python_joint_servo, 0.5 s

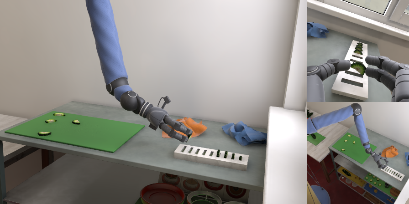R joints -37 105 -62 96 -51 -27 -32, -177 -1053 80, -70 -59 -39, -70 69 21, 32, tips 0 -27 158, 15 25 159, -15 28 160. Torso joints 863. Base. Camera -1106 -301 515, 82 -51 -26, -52 -85 5
arm.servo_j([-0.654, 1.830, -1.082, 1.680, -0.887, -0.471, -0.564])
arm.gripper.move(0.032)
arm.move_thumb(0.000, -0.027, 0.158)
arm.move_index(0.015, 0.025, 0.159)
arm.move_middle(-0.015, 0.028, 0.160)
torso.move(0.863)
base.move(0.000, 0.000, 0.000)

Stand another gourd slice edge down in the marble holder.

arm.servo_j([-0.680, 1.706, -1.061, 1.509, -0.979, -0.531, -0.549])
arm.gripper.move(0.029)
arm.move_thumb(0.000, -0.026, 0.158)
arm.move_middle(-0.015, 0.026, 0.159)
